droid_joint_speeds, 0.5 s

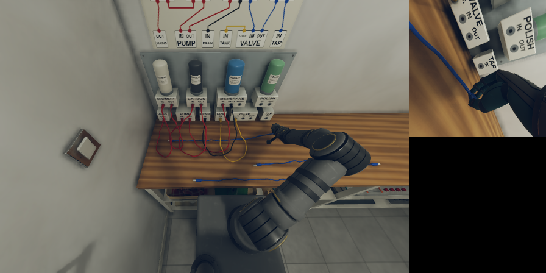R joints 57 49 30 98 4 -14 -60, 556 -282 877, 20 -38 -90, 98 5 20, 9, tips 11 29 104, 21 50 106, 5 50 105. Torso joints 573. Base. Head 0 52. Camera 15 160 1538, 61 0 -79, 0 -100 0

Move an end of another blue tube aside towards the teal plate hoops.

[0.00, 0.00, 0.00, 0.00, 0.00, 0.00, 0.00, 1.00, 0.000, 0.000, 0.000, 0.000, 0.000, 0.000, 0.000, 0.000, 0.000, 0.000, 0.002, -0.280, 0.002, 0.00, 0.00]
